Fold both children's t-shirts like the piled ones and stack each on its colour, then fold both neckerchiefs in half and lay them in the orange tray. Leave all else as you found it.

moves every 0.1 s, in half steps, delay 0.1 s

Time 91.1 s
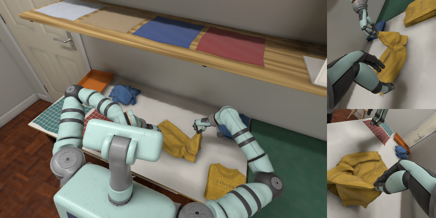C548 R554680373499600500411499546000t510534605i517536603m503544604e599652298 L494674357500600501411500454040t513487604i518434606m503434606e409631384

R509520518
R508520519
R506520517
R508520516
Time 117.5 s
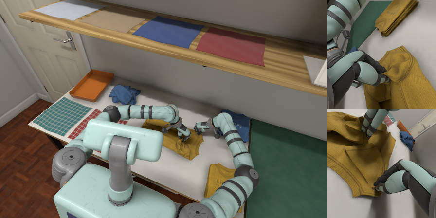C548 R563708390499600500411499546000t509534604i517536603m503544604e590666309 L537699374499600500404499528000t513469605i518457606m503458606e443661383

L506496513
L506504513
L506508513
L506506513
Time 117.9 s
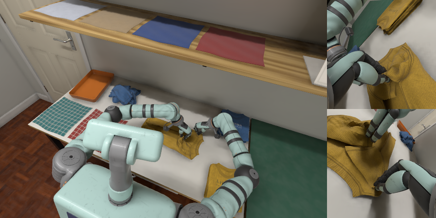C548 R563708390499600500411499546000t509534604i517536603m503544604e590666309 L539699377499600500404499528000t513469605i518457606m503458606e444661382

L506506513
L506506513
hold
hold
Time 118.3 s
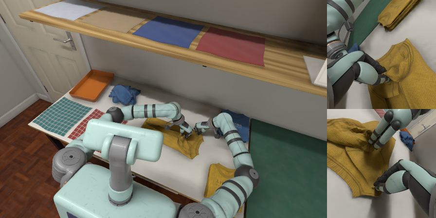C548 R563708390499600500411499546000t509534604i517536603m503544604e590666309 L540701380499600500404499528000t513469605i518457606m503458606e446663381

hold
hold
L499502503
L499508506
L497510507
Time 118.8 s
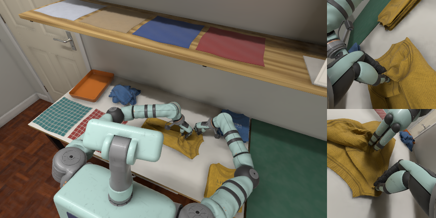C548 R563708390499600500411499546000t509534604i517536603m503544604e591666309 L540702380499600500404499528000t513469605i518457606m503458606e447663381

L497508507
L499508506
L499508506
hold
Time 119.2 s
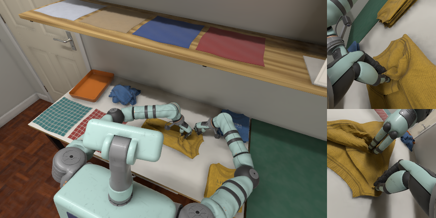C548 R563708390499600500411499546000t509534604i517536603m503544604e591666309 L540705382499600500404499528000t513469605i518457606m503458606e447664381

L497500499
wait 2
Lt506458474i496528483
Lt504470484i498518490m501506495
Lt501496497i500494500m500489500
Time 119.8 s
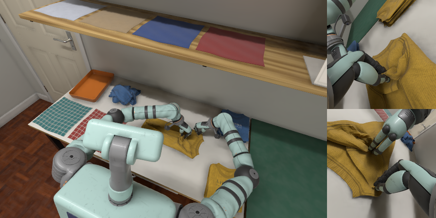C548 R563708390499600500411499546000t509534604i517536603m503544604e591666309 L540705382499600500404499528000t513469605i518457606m503458606e447665381

L497496499t500515499i500480500m500478500
Lt500520500i500478500m501479500
Lt500520500i499482499m501485499
Lt500509500i500493499m500494500
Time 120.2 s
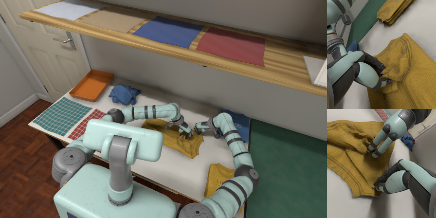C548 R563708390499600500411499546000t509534604i517536603m503544604e591666309 L540705382499600500404499528026t513479605i518441606m503440606e447665381

Lt500502500
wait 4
L499496498
hold
hold
